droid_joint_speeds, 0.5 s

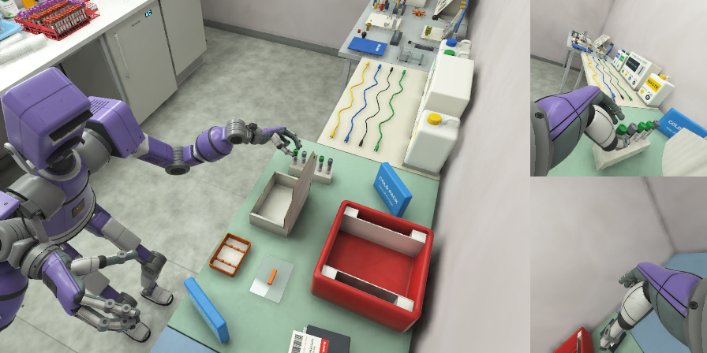R joints 113 57 -34 128 -130 93 -59, 529 -205 425, 72 58 -39, 65 -76 8, 96, tips 15 -12 123, 21 106 124, 4 106 125, -13 107 122. L joints 41 29 28 108 10 -63 85, 564 522 107, 88 -12 -47, -13 -99 0, 30, tips 15 -23 124, 24 -68 125, 6 -68 125, -10 -40 66. Torso joints 376. Base. Camera 840 -338 993, -27 59 -76, 91 42 0

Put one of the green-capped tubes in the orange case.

[0.00, 0.00, 0.00, 0.00, 0.00, 0.00, 0.00, 0.00, 0.000, 0.000, 0.000, 0.000, 0.000, 0.000, 0.000, 0.000, 0.000, 0.000, 0.000, 0.000, 0.00, 0.00, 0.00, 0.00, 0.00, 0.01, 0.00, 0.88, 0.000, -0.015, 0.000, 0.000, 0.017, 0.000, 0.000, 0.016, 0.000, 0.000, 0.000, 0.000, 0.000, 0.000, 0.000, 0.000]
